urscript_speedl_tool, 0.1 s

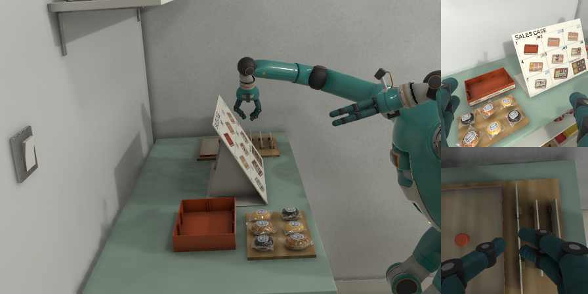R 79 535 2098, 0 91 41, 100 1 -3, 14, tips 0 -18 145, 12 13 146, -12 13 146. L 301 357 1350, -84 35 41, 48 14 86, 126, tips 0 75 145, 12 -74 147, -12 -74 147. Base. Camera 671, -2 30 95, 100 6 0

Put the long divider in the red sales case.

speedl(in_tool([-0.035, 0.010, 0.094, 0.00, 0.00, 0.00]), a=5) # right
rq_move(255) # right
set_thumb([0.000, -0.012, 0.009]) # right
set_index([0.000, 0.022, 0.004]) # right
set_middle([0.000, 0.022, 0.004]) # right
speedl(in_tool([0.000, 0.000, 0.000, 0.00, 0.00, 0.00]), a=5) # left
rq_move(0) # left
set_thumb([0.000, 0.000, 0.000]) # left
set_index([0.000, 0.000, 0.000]) # left
set_middle([0.000, 0.000, 0.000]) # left
set_base([0.000, 0.000, 0.00])
